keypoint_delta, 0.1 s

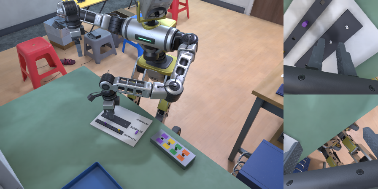R -329 622 1024, 0 100 0, -31 0 95, 110. L -154 843 764, 0 100 0, 2 0 100, 22. Base. Camera 879, 0 68 73, 100 1 0

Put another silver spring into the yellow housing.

L500509500500500500500500500 B500500500
